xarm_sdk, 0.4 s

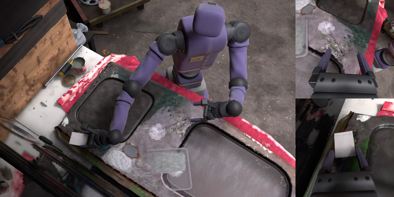R 333 -585 46, -31 -73 -61, -92 39 0, 55. L 339 -97 121, -34 -73 -60, -91 42 0, 68. Camera 805 -422 1337, -42 10 -90, 22 98 1
right.set_servo_cartesian([333.3, -585.4, 46.1, 179.9, -52.3, -112.8])
right.set_gripper_position(687)
left.set_servo_cartesian([338.9, -97.4, 121.3, -179.9, -53.1, -115.0])
left.set_gripper_position(850)

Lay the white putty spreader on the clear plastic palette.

right.set_servo_cartesian([327.1, -579.8, 63.5, 179.8, -51.8, -110.4])
right.set_gripper_position(575)
left.set_servo_cartesian([339.4, -98.5, 121.0, -179.9, -53.1, -115.0])
